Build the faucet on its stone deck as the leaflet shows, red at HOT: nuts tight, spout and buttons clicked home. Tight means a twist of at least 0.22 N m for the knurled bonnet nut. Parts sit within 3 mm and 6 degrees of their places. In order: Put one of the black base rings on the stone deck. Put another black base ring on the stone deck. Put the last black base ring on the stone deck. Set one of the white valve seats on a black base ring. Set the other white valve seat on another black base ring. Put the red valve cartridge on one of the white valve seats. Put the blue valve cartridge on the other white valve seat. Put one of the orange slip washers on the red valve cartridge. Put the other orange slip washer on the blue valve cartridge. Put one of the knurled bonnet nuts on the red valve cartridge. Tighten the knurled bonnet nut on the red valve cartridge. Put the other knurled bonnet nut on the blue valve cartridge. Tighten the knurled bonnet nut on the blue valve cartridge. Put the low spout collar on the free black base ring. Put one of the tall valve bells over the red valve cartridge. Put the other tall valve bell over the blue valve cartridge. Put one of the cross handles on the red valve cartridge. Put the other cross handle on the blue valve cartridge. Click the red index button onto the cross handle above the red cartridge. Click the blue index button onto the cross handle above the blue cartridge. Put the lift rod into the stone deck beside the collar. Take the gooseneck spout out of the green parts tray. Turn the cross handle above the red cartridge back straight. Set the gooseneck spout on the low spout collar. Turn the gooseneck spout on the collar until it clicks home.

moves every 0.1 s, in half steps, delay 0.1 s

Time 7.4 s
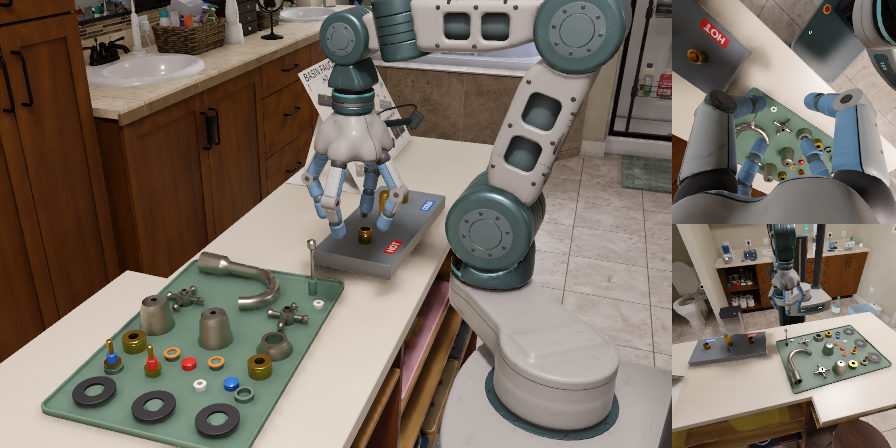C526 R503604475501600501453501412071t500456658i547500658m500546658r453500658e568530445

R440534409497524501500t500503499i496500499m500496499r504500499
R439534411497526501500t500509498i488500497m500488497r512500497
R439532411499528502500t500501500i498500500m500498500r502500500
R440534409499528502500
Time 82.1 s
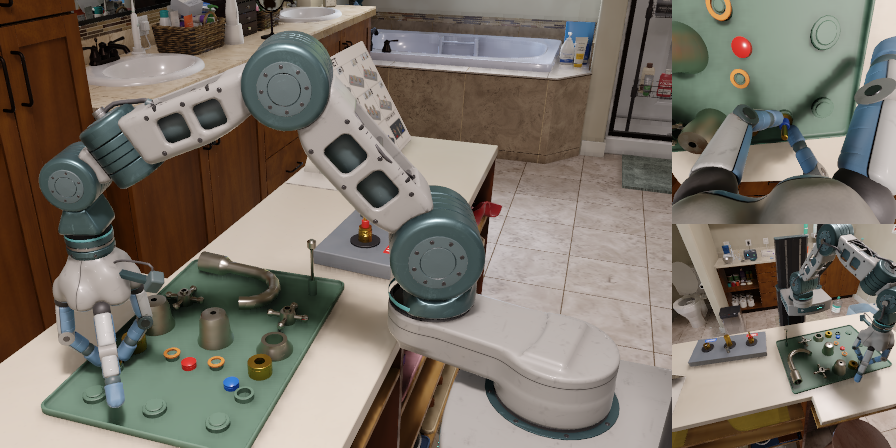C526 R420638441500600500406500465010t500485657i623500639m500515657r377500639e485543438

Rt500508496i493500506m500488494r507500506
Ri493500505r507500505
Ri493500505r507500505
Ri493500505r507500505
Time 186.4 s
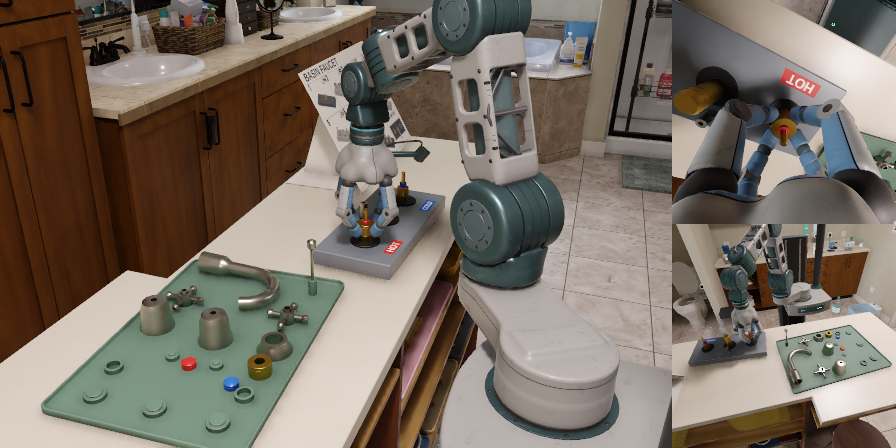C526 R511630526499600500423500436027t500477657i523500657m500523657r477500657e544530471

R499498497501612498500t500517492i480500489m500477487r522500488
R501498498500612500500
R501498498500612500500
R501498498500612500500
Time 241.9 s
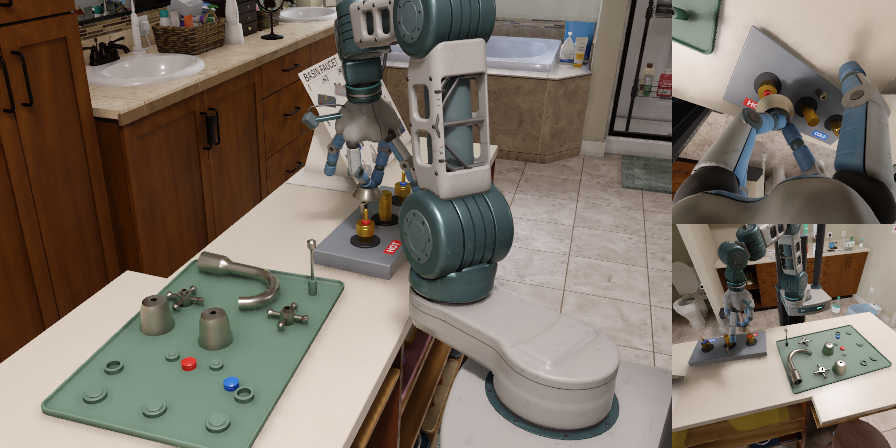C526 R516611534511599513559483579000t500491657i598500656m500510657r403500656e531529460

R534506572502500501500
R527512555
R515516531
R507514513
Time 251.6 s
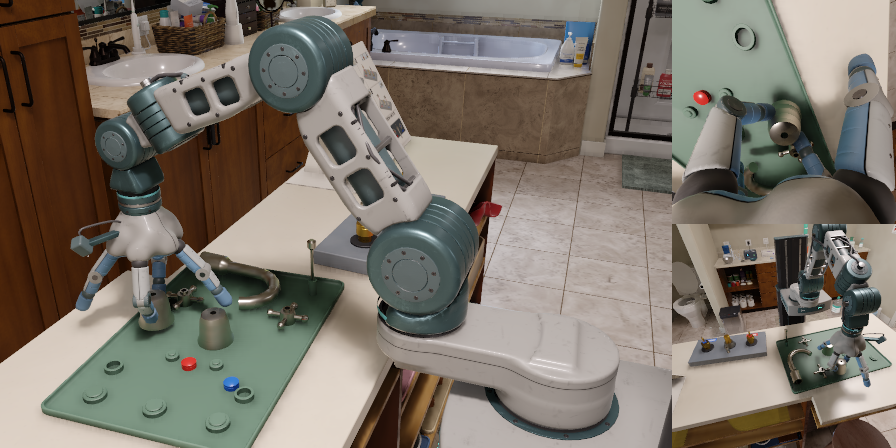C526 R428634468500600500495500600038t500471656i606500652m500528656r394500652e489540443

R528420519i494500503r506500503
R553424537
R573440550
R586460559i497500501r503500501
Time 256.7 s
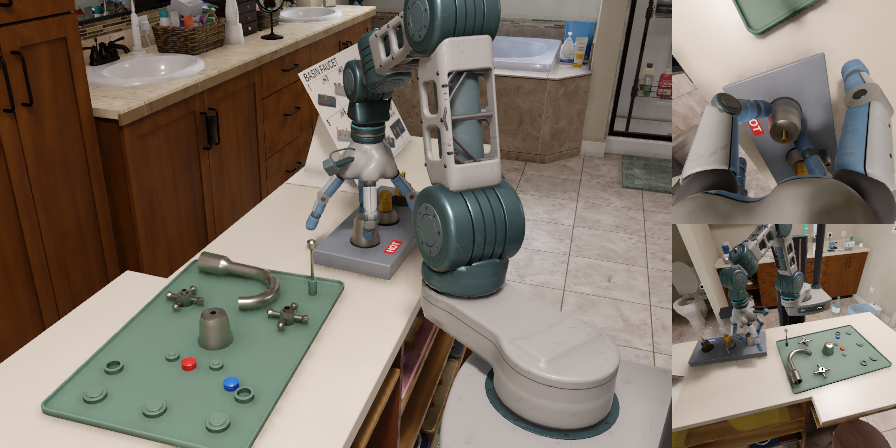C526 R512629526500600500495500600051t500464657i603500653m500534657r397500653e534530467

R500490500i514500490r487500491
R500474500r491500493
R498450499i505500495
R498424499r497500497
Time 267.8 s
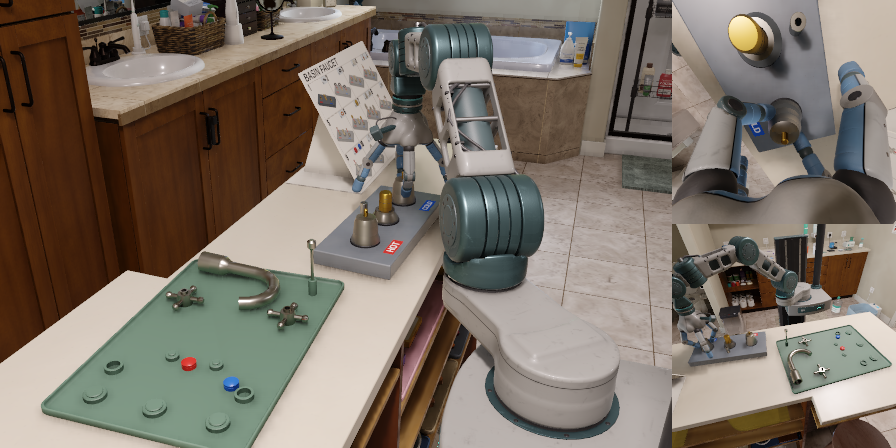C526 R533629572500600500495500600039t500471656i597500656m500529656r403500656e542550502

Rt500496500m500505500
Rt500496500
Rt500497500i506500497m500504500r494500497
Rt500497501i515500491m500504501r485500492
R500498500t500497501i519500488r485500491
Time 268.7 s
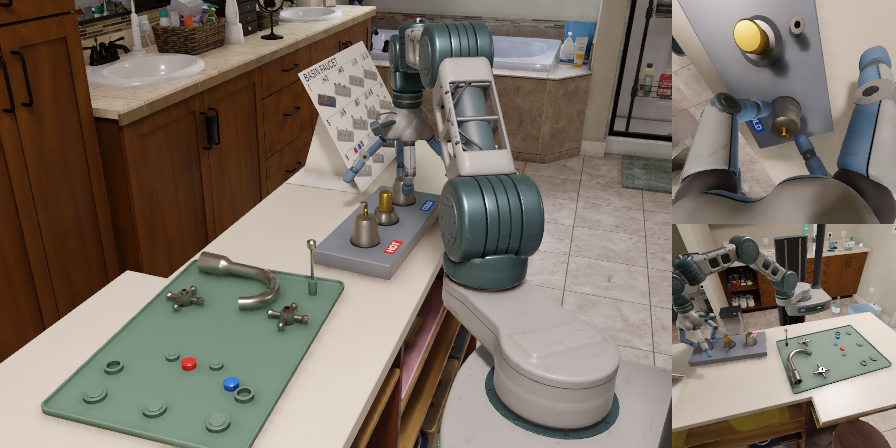C526 R533626572500600500495500600054t500463657i617500643m500537657r385500645e542549501

R445446450500494500500i504500497r495500496
R425470433500492500500i503500498
R415492426498490499500t500499500e466464444
R415506426498490499500
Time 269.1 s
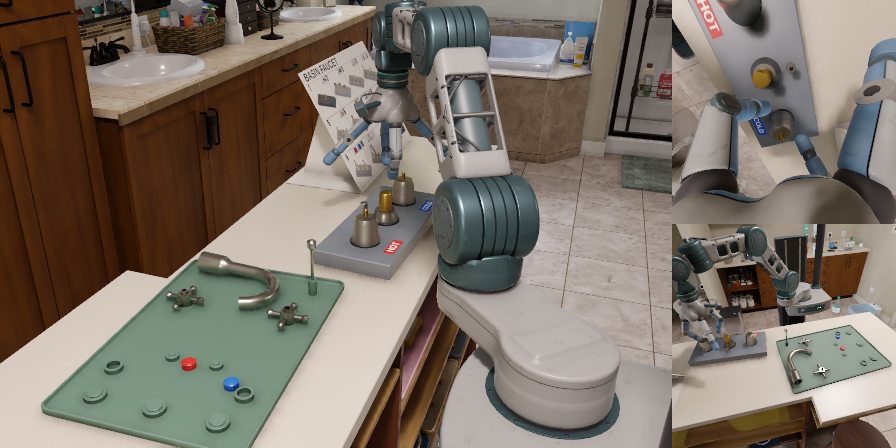C526 R522615563500600501491499600055t500463657i623500639m500537657r377500639e537542492

R419512427498490499500
R416514424500488500500
R414514423500488500500
R416514424499488502500
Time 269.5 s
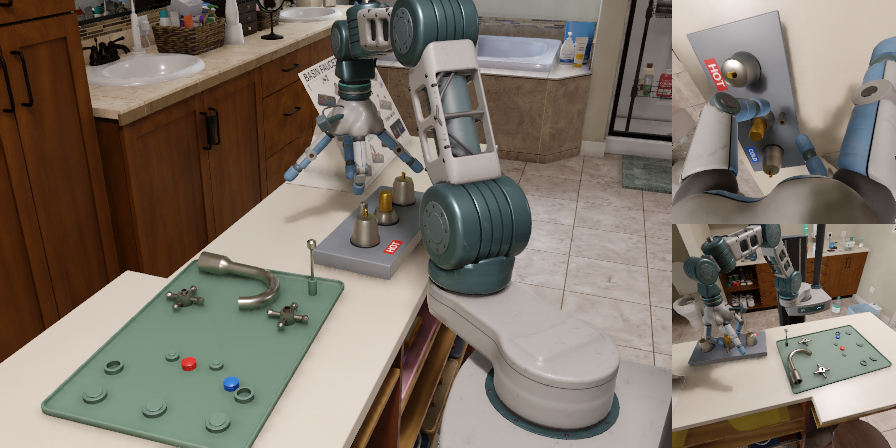C526 R504617546500600501483499599056t500462657i624500638m500537657r376500638e530536480

R415514426497488501500
R415514426498488499500
R415514426500486500500
R416514424499486502500
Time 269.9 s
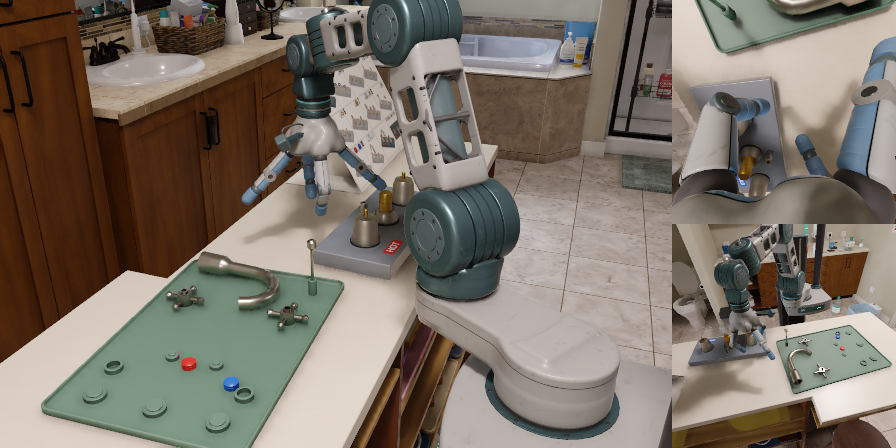C526 R486620530501600500474500597056t500462657i624500638m500537657r376500638e522534471

R416514424499488502500
R415514426500488500500
R415514426500488500500
R417514426500488500500
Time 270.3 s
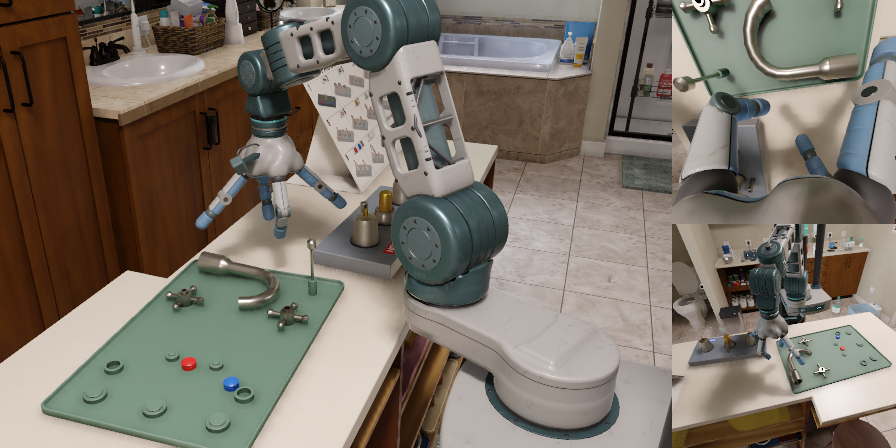C526 R468623514500600500465500594056t500462657i624500638m500537657r376500638e514534463

R417514426500490500500
R415514426499490502500
R420514428499490502500
R428516435500492500500
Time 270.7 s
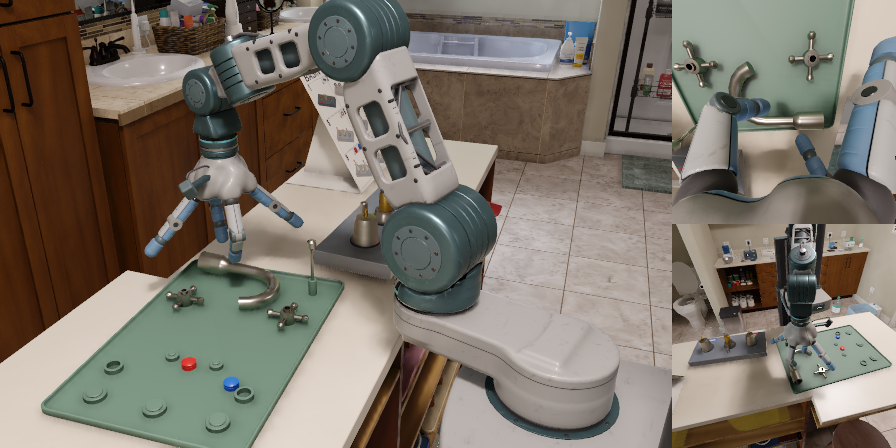C526 R450626497500600500458500591056t500462657i624500638m500537657r376500638e504535457

R441518448500494500500
R455520460499494502500
R475520478
R490518490
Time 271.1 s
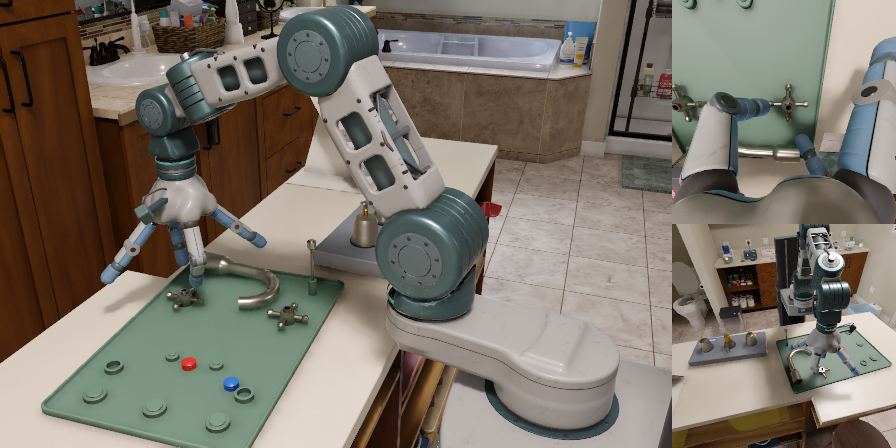C526 R437630485501600500453500588056t500462657i624500638m500537657r376500638e496538453

hold
hold
hold
hold
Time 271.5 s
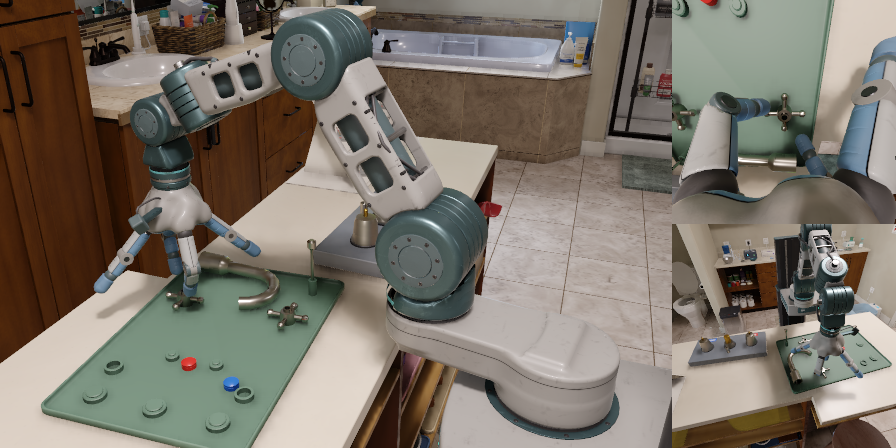C526 R436633484500600500453500588056t500462657i624500638m500537657r376500638e494539453

hold
R499510502t500510500m500490500
R499522502500502500500t500503499m500495499
R500530500t500503500m500497500
R500530500t500502500m500498500
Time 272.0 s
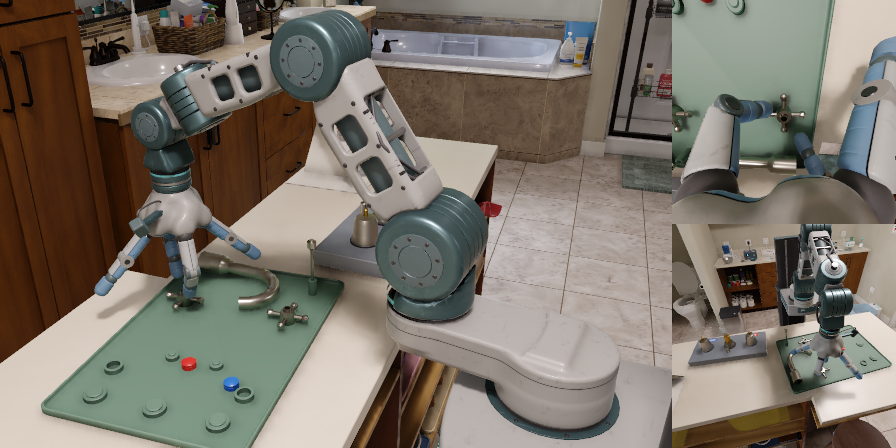C526 R436635484500600500453500589045t500468657i624500638m500532657r376500638e494540453

R500526500t500506499i499500501m500492498r501500501
R500520500t500503500i500500499m500497500r500500499
Ri500500499m500498500
R500502500t500505499i498500502m500493498r502500502
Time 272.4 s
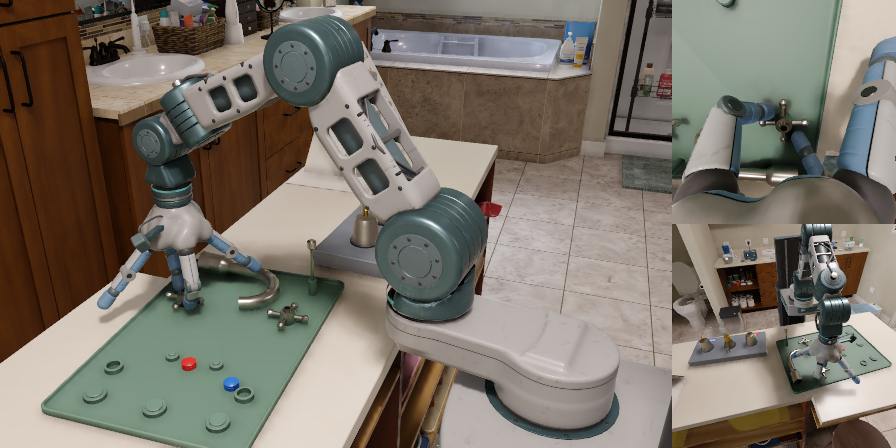C526 R436641484500600500454500589037t500471656i623500639m500527656r377500639e492541454

Rt500501500i501500500m500498500r499500500
Rt500506498i498500502m500491497r502500502
Rt500499501i501500500m500501501r499500499
Rt500502501i501500499m500500502
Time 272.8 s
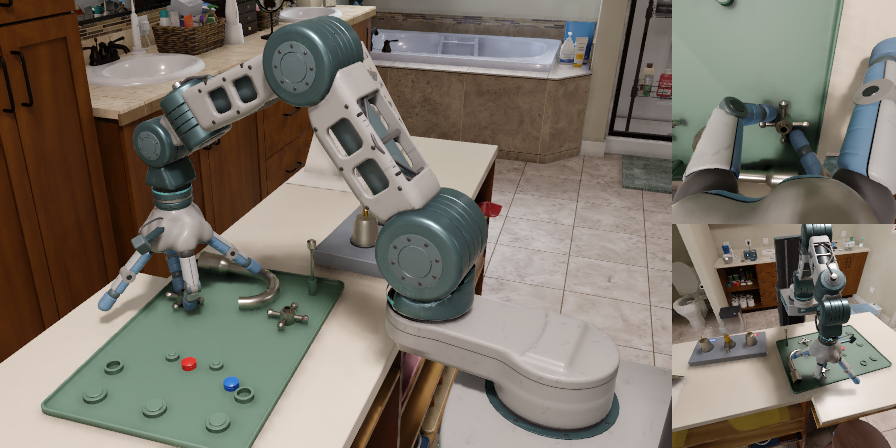C526 R436641484500600500454500589029t500475656i623500639m500522655r378500640e492541454

Rt500508502m500495503
Rt500501500m500500501
Rt500505498i498500502m500491497r503500503
Rt500502499i499500500m500498499r499500500
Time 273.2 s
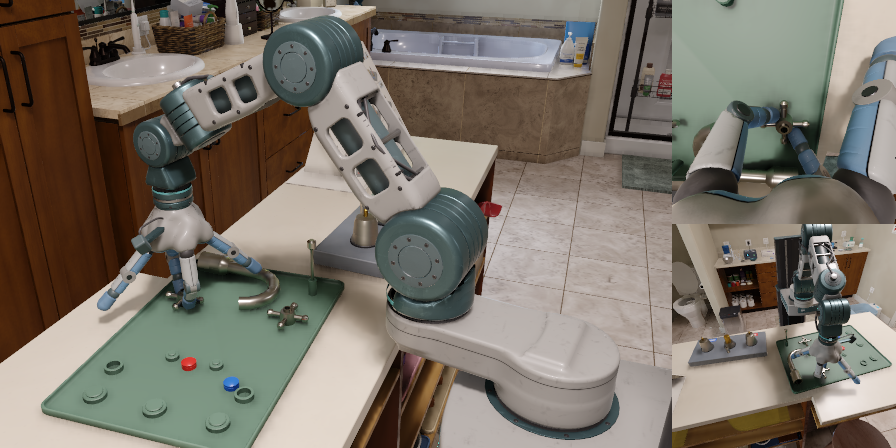C526 R436641484500600500454500589024t500478657i624500638m500521658r377500639e492541454

Rt500507498i499500501m500492497r502500502
Rt500509497i496500504m500488495r504500503
Rt500510496i493500506m500485493r507500506
Ri493500506r507500506
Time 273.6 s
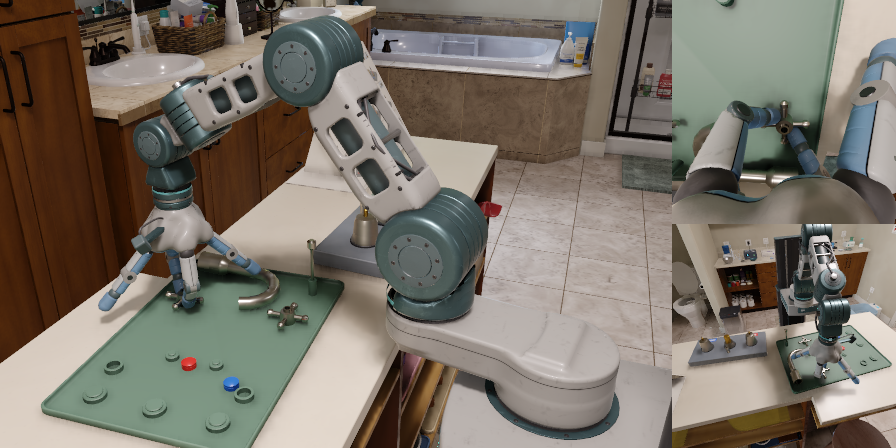C526 R436641484500600500454500589019t500481657i622500640m500519657r380500641e492541454

Ri493500506r507500505
Ri493500505r507500505
Ri494500505r507500505
R500496500i495500504r507500505
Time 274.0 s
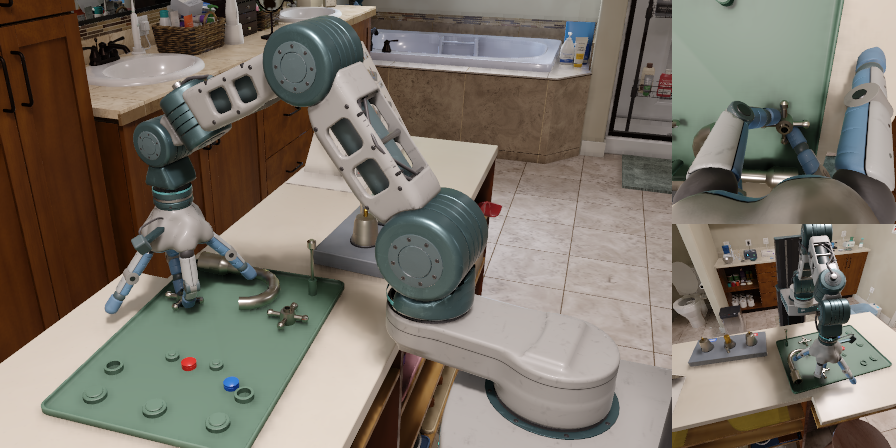C526 R436641484500600500454500589019t500481657i613500647m500519657r388500648e492541454

R504482502i494500504r507500505
R512466507500502500500i498500502r504500503
R535454519r501500500
R560452532501504498500i499500500r497500498
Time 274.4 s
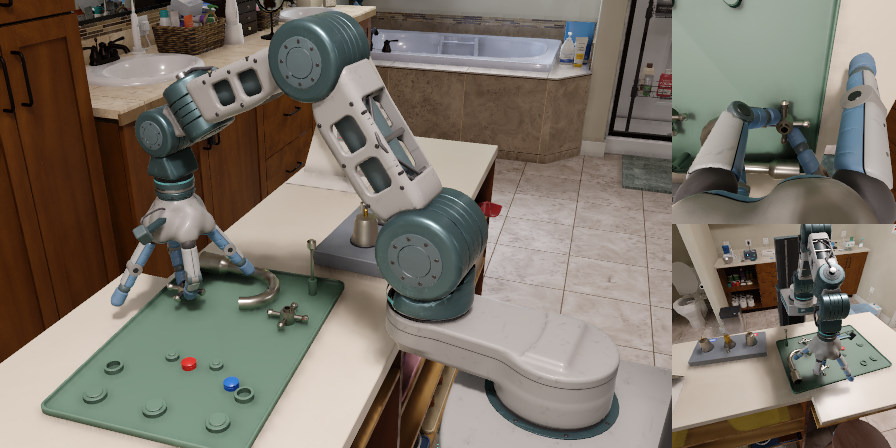C526 R438636485500600500454500589019t500481657i608500651m500519657r394500652e494540454

R581454543i501500500
R592460549500504500500
R595464551500504500500i497500502
R597466552498506499500i499500500r499500499
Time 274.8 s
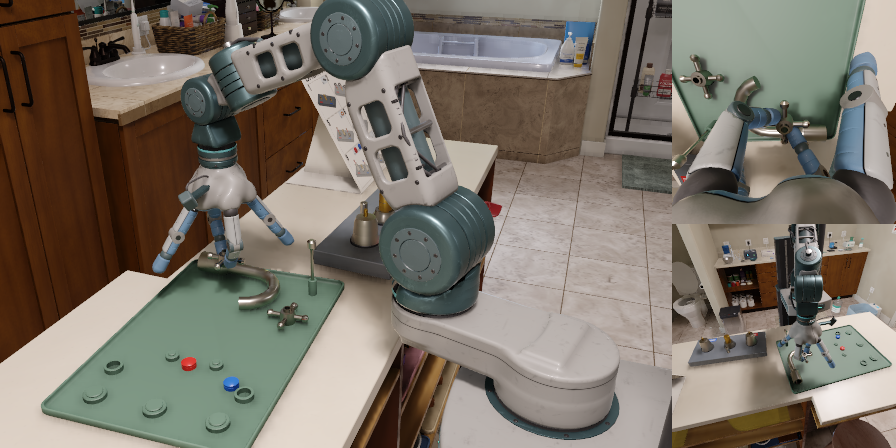C526 R455627495499600501457499590019t500481657i609500650m500519657r392500651e506534454

R597466552498506499500
R594466552501506498500i500500499
R594466552501504498500i496500502e558490510
R595468551499504497500i493500504
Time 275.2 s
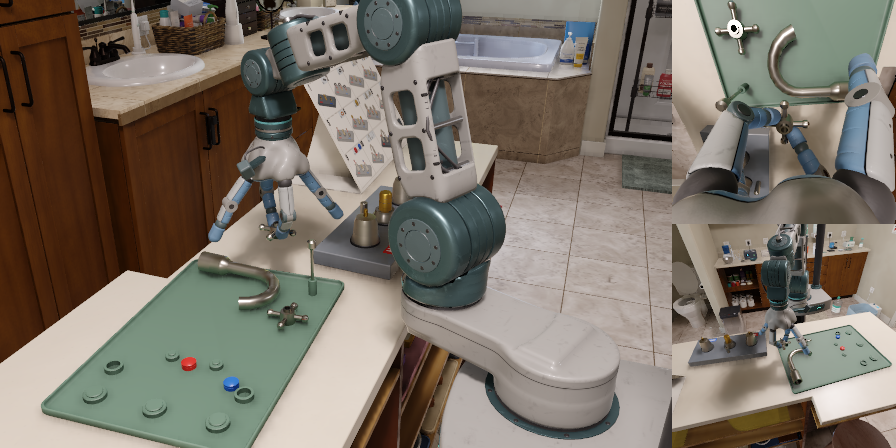C526 R476620506500600501460499592019t500481657i607500651m500519657r391500650e520530456

R596468553498506499500i492500504
R594468552
R592470549500504500500
R587476546501504498500i498500501
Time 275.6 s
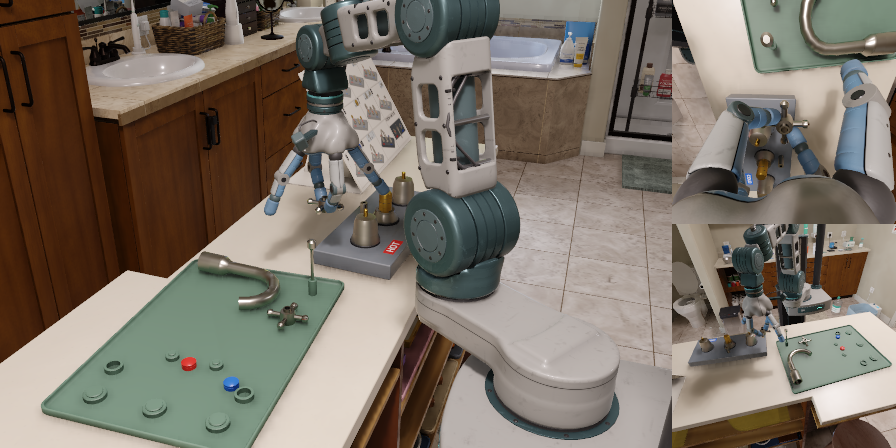C526 R496613518500600500463500593019t500481657i599500655m500519657r391500650e531528458

R573490541501504498500
R557506530
R534518518
R514520507
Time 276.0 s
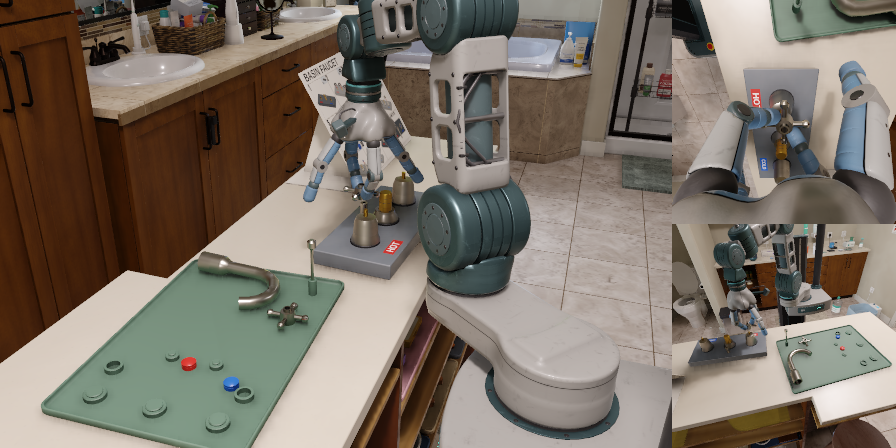C526 R510612526500600500465500594019t500481657i598500656m500519657r391500650e538528461

R502514501
R500504500
R500500500
hold
hold
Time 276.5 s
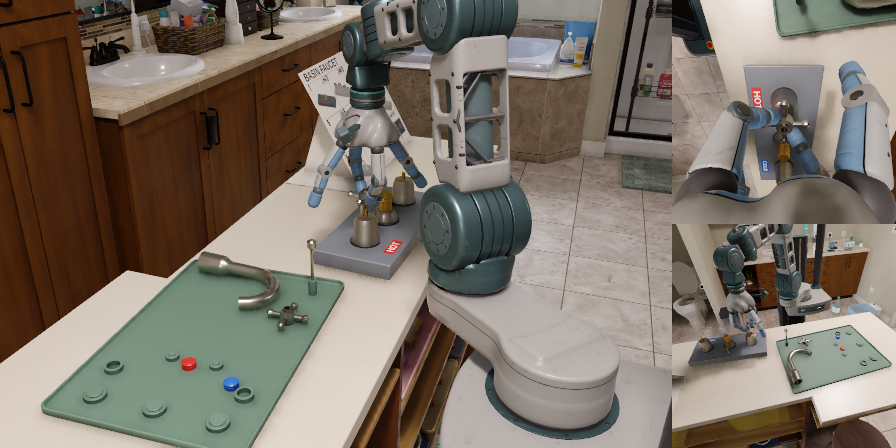C526 R511614526500600500465500594019t500481657i598500656m500519657r391500650e538528462

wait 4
R500502500
R500506500
R503510499
R503510499
R503510499
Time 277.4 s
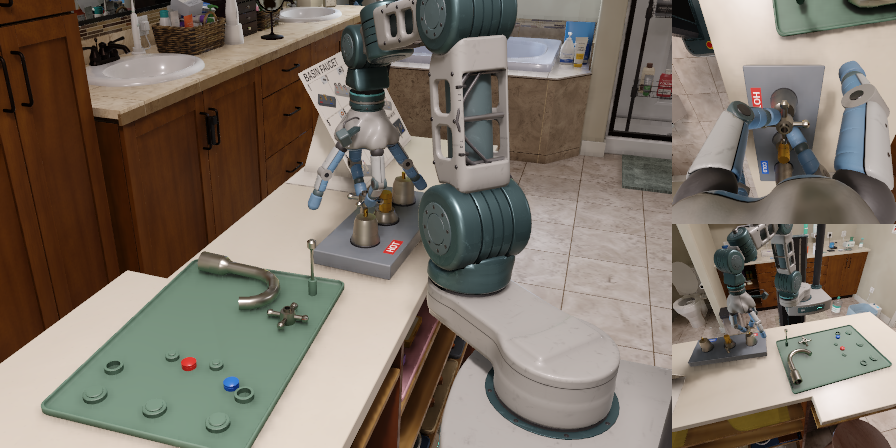C526 R511616526500600500465500594019t500481657i598500656m500519657r391500650e538528462

R500510500
R500510500
R500510500
R500512500
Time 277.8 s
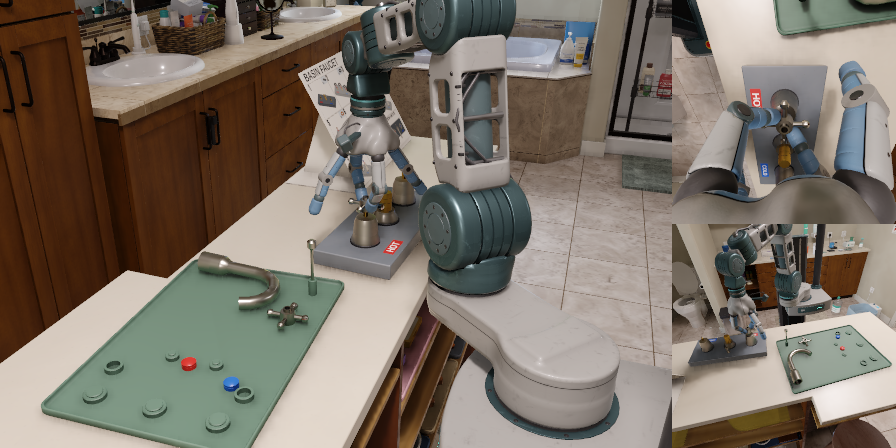C526 R512618526500600500465500594019t500481657i598500656m500519657r391500650e538529463

R500512500
R500510500
R500506500
hold
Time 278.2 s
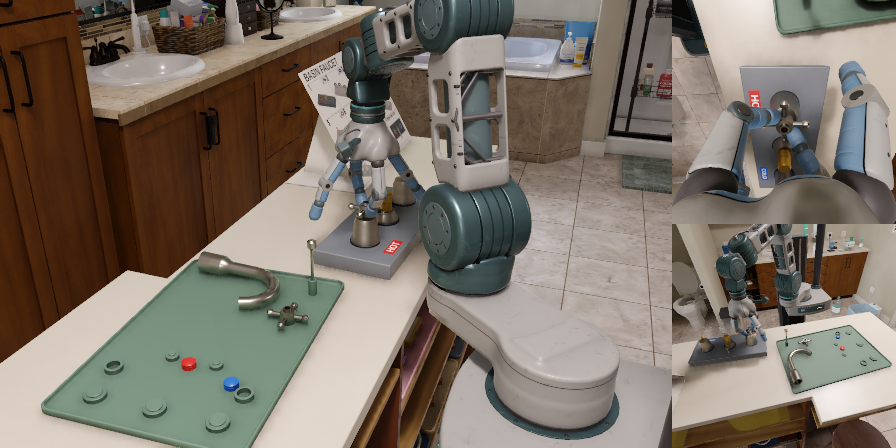C526 R512620526500600500465500594019t500481657i598500656m500518657r391500650e537529464

hold
Rt500507497m500488495
Rt500503499m500496498
Rt500499500m500501500
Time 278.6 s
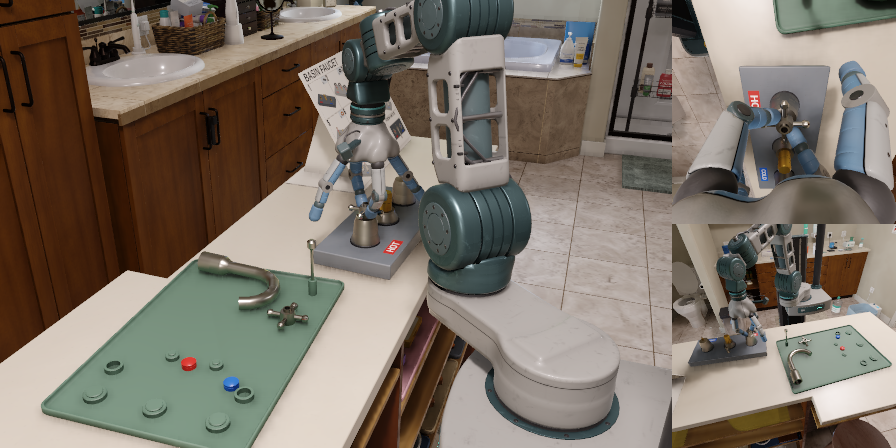C526 R512621526500600500465500594019t500481657i598500656m500519657r391500650e537529464

Rt500497500m500503500
Rt500495500m500505500
Rt500493500i512500493m500507500r493500495
Ri517500490
Ri520500487
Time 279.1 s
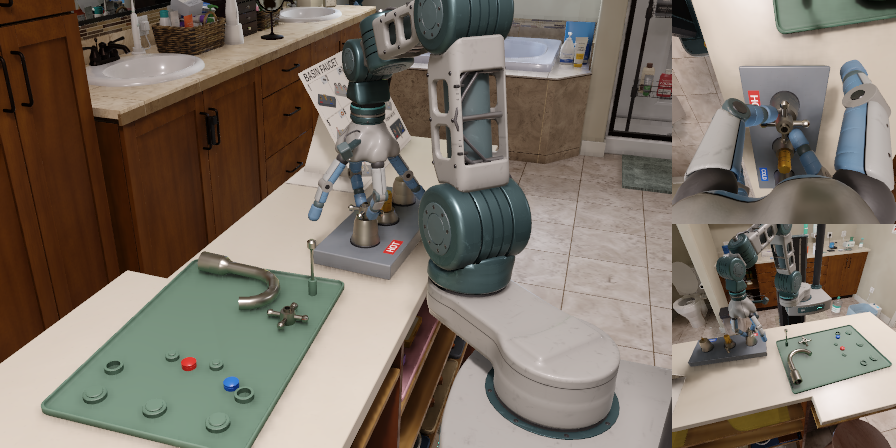C526 R512621526500600501465500594031t500474657i602500653m500525657r388500648e537529464

R500498500i516500489r494500495
R498484499r494500495
R497468494i507500494r494500495
R484460471r494500495
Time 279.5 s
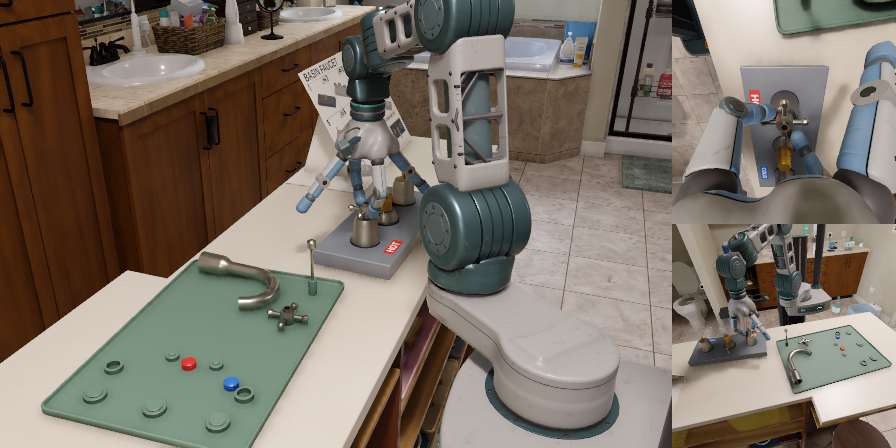C526 R511619526500600500465500594036t500472657i621500641m500527657r381500643e537529463

R465464443500496500500
R450476419498494499500r497500497
R445490407498494499500
R442500404500494500500
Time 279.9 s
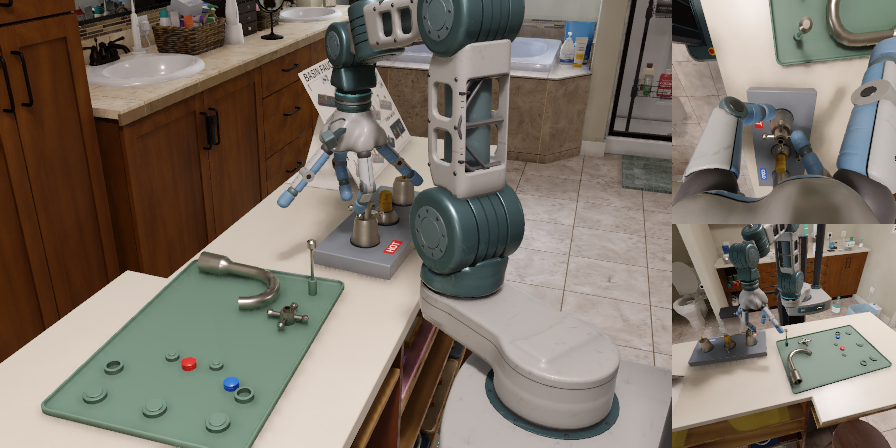C526 R504612513500600501463500593036t500472657i623500639m500527657r377500639e537527454

R442502401500492500500
R442502401497492501500
R441504403497492501500
R441514406498492499500
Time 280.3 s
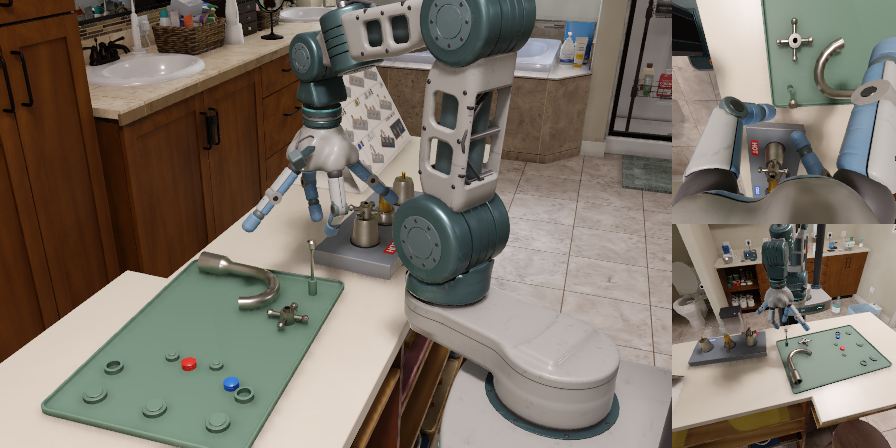C526 R491613492500600501458499591036t500472657i624500639m500527657r376500638e537527440

R445526407498494499500
R456546425499494502500
R467566446
R482570470
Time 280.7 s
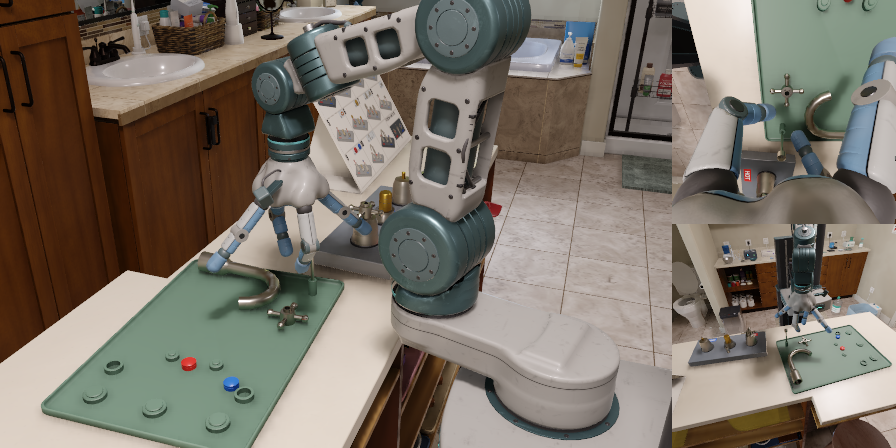C526 R481620474500600501454499589036t500472657i624500639m500527657r376500638e535527433

R493560487
R499542497
R500526500500498500500
R500512500
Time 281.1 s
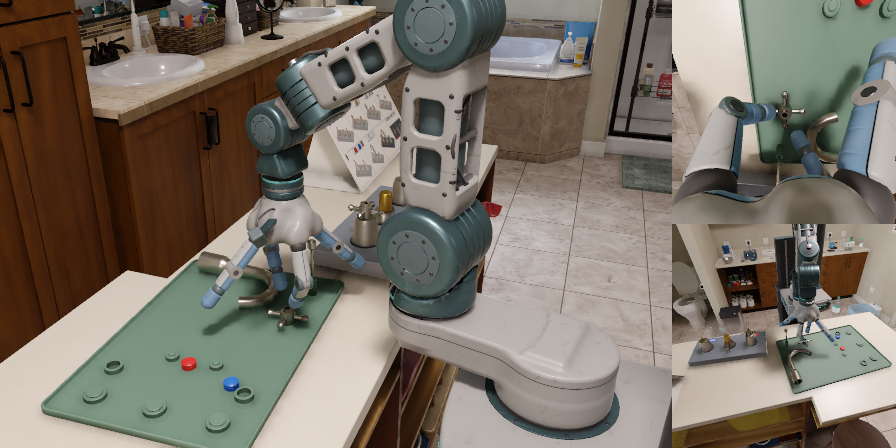C526 R479632471500600500453500588036t500472657i624500639m500527657r376500638e529527436

hold
hold
hold
hold
R499510502499502502500
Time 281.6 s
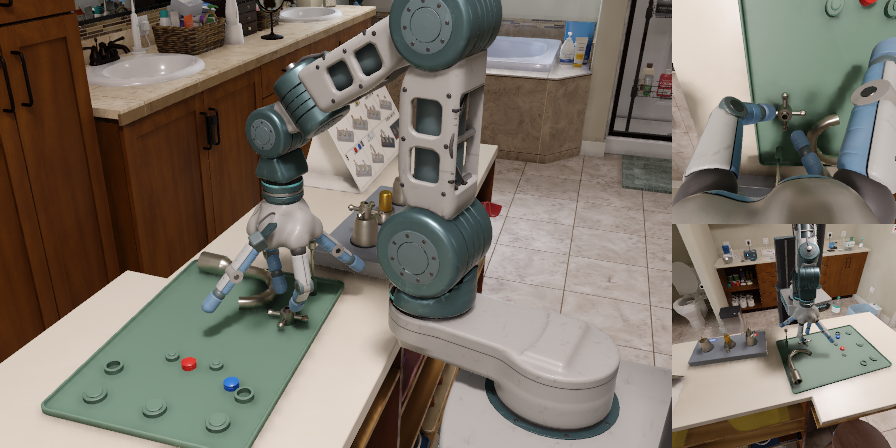C526 R479633471500600500453500588036t500472657i624500639m500527657r376500638e528527436

R497520501
R500530500500502500500
R500532500500502500500
R500526500
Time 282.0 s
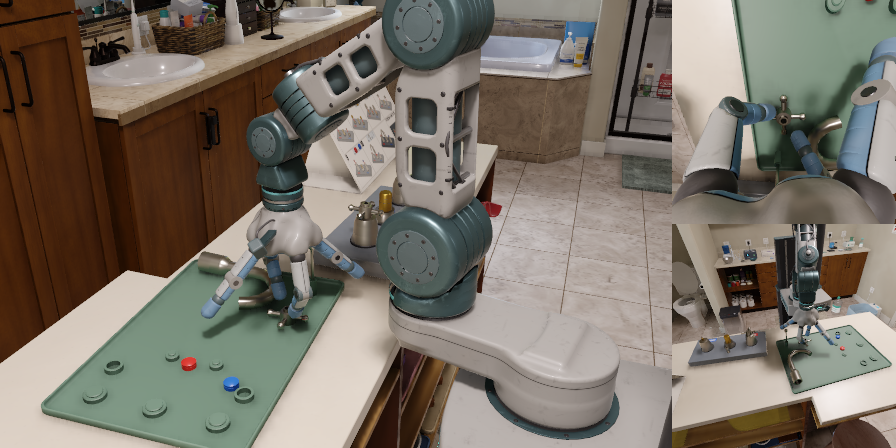C526 R479637471500600500454500589036t500472657i624500639m500527657r376500638e526527438

R500518500
hold
R500502500
hold
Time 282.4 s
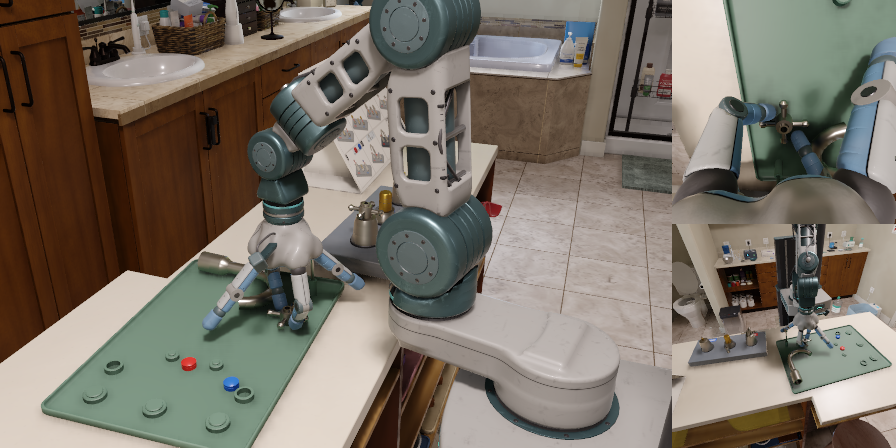C526 R479641471500600500454500589036t500472657i624500639m500527657r376500638e523527440

hold
Rt500511500m500489500
hold
Rt500505500m500495500
Rt500501499m500496498r501500501
Rt500504497i497500503m500491495r504500503
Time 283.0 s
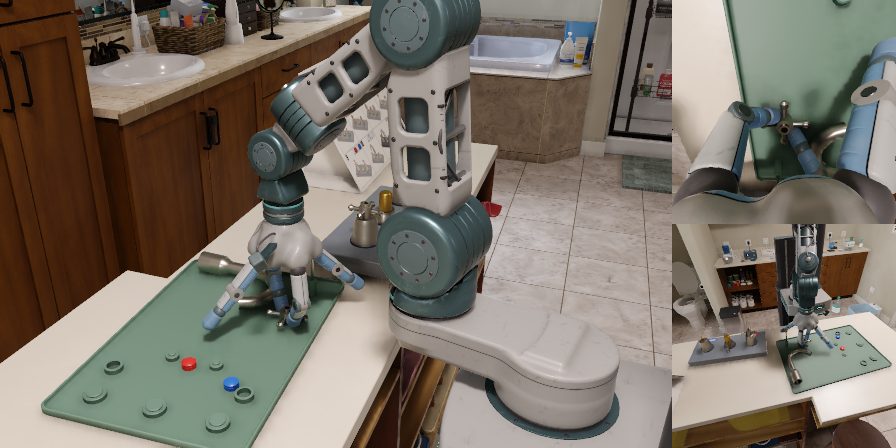C526 R479641471500600500454500589021t500480658i624500639m500520658r376500638e523527440

Rt500508495i493500506m500486492r507500506
Ri493500506
Rt500508496i493500506m500487494r507500505
Rt500508497i493500505r507500505
